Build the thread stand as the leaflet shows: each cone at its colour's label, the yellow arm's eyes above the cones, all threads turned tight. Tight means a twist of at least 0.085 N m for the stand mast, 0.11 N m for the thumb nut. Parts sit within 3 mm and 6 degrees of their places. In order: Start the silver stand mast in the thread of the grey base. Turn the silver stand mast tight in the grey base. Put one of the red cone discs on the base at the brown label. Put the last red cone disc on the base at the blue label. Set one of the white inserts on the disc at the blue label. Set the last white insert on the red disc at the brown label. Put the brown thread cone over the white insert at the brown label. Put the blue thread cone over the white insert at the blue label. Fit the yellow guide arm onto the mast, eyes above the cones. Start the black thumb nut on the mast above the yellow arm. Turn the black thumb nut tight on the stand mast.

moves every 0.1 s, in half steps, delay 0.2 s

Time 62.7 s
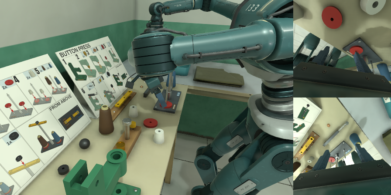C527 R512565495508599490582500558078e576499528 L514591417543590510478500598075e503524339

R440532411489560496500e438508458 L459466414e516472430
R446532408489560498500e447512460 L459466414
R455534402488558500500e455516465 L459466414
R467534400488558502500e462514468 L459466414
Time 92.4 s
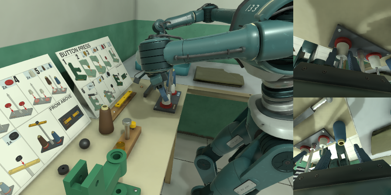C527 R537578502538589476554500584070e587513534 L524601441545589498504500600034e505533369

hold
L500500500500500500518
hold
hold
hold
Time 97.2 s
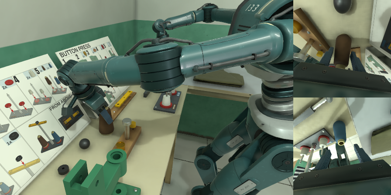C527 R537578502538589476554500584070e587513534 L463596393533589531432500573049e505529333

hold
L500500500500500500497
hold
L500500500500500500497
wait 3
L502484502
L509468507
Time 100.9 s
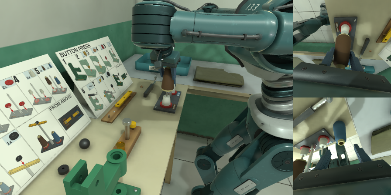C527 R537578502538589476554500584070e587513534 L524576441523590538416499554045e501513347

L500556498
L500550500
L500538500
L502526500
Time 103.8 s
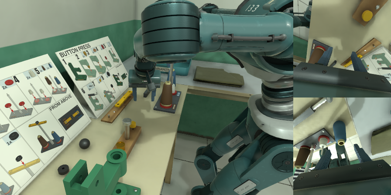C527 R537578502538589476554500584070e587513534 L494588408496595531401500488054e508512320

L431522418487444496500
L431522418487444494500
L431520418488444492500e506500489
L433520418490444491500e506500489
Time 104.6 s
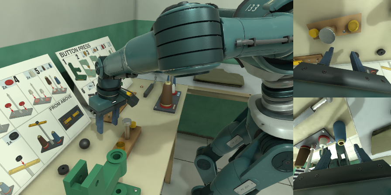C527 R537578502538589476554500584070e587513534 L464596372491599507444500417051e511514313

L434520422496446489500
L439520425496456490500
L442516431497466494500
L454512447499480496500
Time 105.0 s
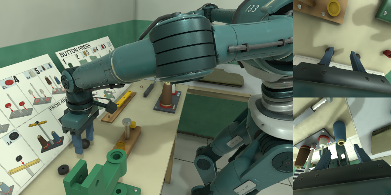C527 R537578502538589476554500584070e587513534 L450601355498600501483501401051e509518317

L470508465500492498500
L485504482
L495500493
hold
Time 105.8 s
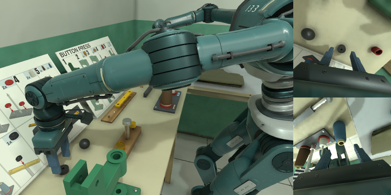C527 R537579502538589476554500584070e587513534 L441603344501600500496500400051e508522321

R500564500500500502497
R500560500
R500548500500500500497
R500534500
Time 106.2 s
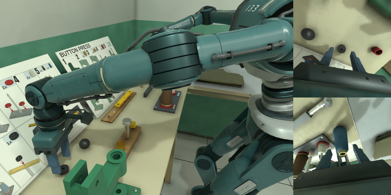C527 R537592502538589476554500584064e585517533 L441603344501600500496500400051e508522321

R500524500500500500497
R500512500
R500504500500500500497
hold
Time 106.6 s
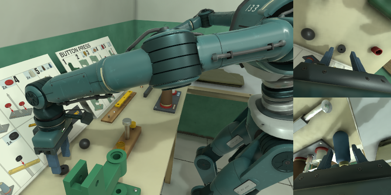C527 R537597503538589476554500584058e584520533 L441603344501600500496500400051e508522321

R500500500500500500497
hold
R500500500500500500497
hold
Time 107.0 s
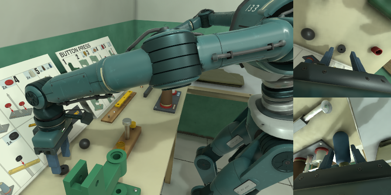C527 R537597503538589476554500584052e584520533 L441603344501600500496500400051e508522321

R500500500500500500497
hold
R500500500500500500497
hold
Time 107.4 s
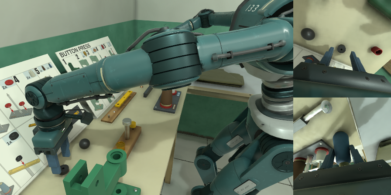C527 R537597503538589476554500584046e584520533 L441603344501600500496500400051e508522321

hold
R500500500500500500497
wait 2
R500480500
R500460500
R499448496 L500500500
R498442490
R496438478
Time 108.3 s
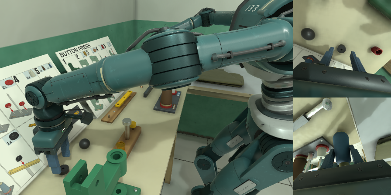C527 R537590502538589476554500584046e585517533 L441603344501600500496500400051e508522321

R496436466e498472498
R495436456e487470494
R493436446
R494436438
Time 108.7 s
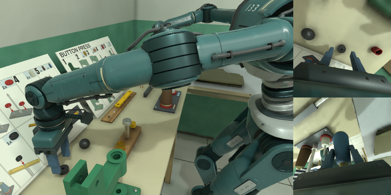C527 R536577496538589476554500584046e585512533 L441603344501600500496500400051e508522321

R493438434
R494452438
R493468446
R495490460
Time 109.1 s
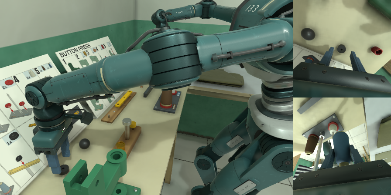C527 R535564482538589476554500584046e580507531 L441603344501600500496500400051e508522321

R498510474
R498526486
R499532496e493506497
R500522500
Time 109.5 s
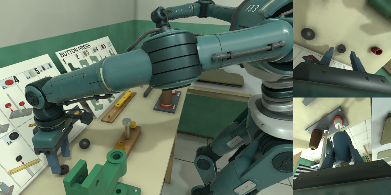C527 R534565476538589476554500584046e576508529 L441603344501600500496500400051e508522321

R500506500500500500500
hold
hold
R500514500
R500530500
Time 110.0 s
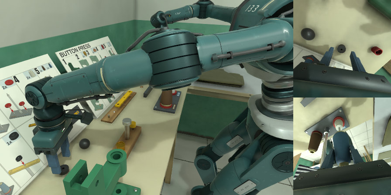C527 R534568476538589476554500584046e576508529 L441603344501600500496500400051e508522321

R500544500
R500552500
R500556500
R500558500
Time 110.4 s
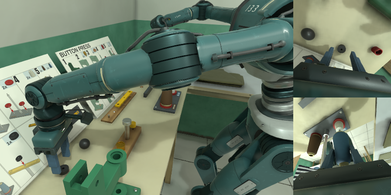C527 R534575476539589476554500584046e575512529 L441603344501600500496500400051e508522321

R500556500
R500548502
R500536500
R500524500e498504498
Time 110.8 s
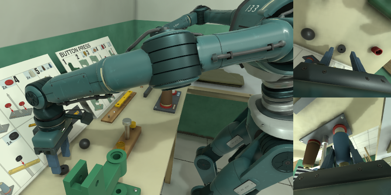C527 R534587476539589476554500584046e573517528 L441603344501600500496500400051e508522321

R500512500
R500504500
hold
hold
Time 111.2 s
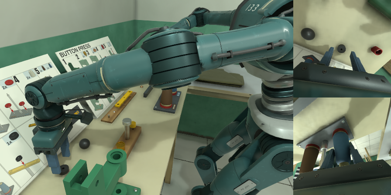C527 R534592476538589476554500584046e573518527 L441603344501600500496500400051e508522321

R500500500500500500517
hold
hold
hold
hold
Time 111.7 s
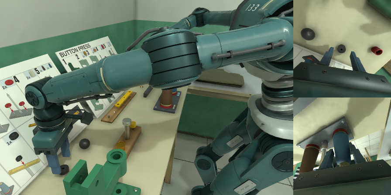C527 R534592476538589476554500584061e573518527 L441603344501600500496500400051e508522321

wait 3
R500480500
R500460500
R496450503
R487452506500504502500
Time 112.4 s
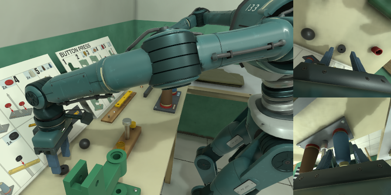C527 R534589476538589476554500584063e573517528 L441603344501600500496500400051e508522321

R468470516503514504500
R449490523505522507500
R440508516508530509500
R438516505510536509500e480500487
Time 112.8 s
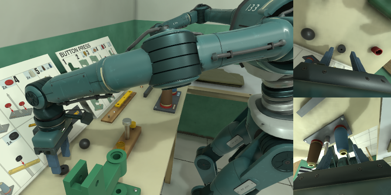C527 R530581478535590474559500581063e574514528 L441603344501600500496500400051e508522321

R431524487512542510500e473498482
R421526475514548512497e461500474
R415530464516554511500e449504464
R416530458518556511497e446500456
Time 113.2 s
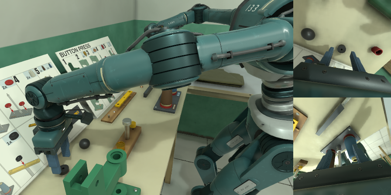C527 R515585478521594473580500560063e567514524 L441603344501600500496500400051e508522321

R419530453520558509497
R419528453521558506500
R421530453523558504497
R423530452523556502500
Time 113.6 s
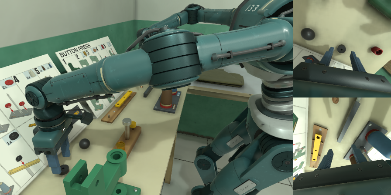C527 R497591468505598481598499522057e554514512 L441603344501600500496500400051e508522321

R427528452520554501497
R431526455518548499500
R445522465512532500497
R463514474506514501500
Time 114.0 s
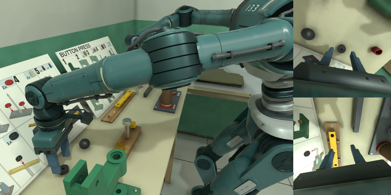C527 R481597458500600496598499481051e542518491 L441603344501600500496500400051e508522321

R482508487502504500497
hold
hold
hold
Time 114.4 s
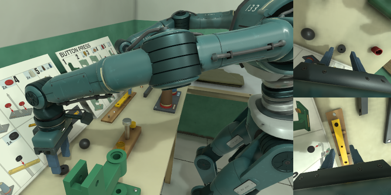C527 R474600453500600500596500470045e539521482 L441603344501600500496500400051e508522321

R500510500498500500495
R500522500
R502530500500500500495
R502528498
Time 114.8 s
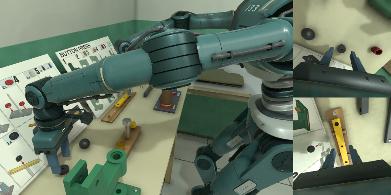C527 R474602453500600499596500471040e539523482 L441603344501600500496500400051e508522321

R500524498500500500496
R498518500
R500510500
R500504500
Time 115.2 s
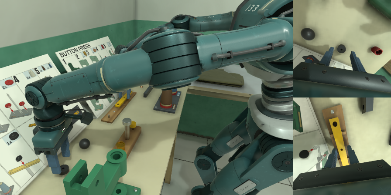C527 R474607453500600500596500471031e539526480 L441603344501600500496500400051e508522321

hold
R500500500500500500495
hold
R500500502500500500495
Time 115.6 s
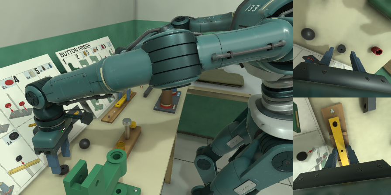C527 R474608453500600500596500471027e539527480 L441603344501600500496500400051e508522321

hold
R500500500500500500495
hold
hold
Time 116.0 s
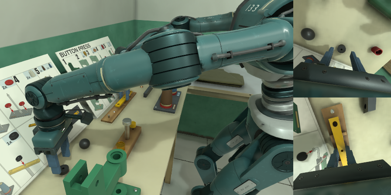C527 R474608453500600500596500471022e539527480 L441603344501600500496500400051e508522321

hold
R502484500
R504464501
R519442505
R536428506
